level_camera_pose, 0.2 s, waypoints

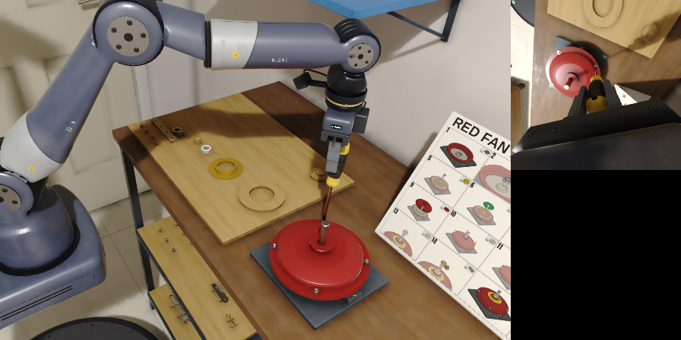R 164 502 675, 0 100 0, 32 0 95, 31. Base. Camera 715, 2 62 79, 100 -3 0
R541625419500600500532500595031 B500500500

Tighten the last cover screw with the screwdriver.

R541626419500600501574500568022
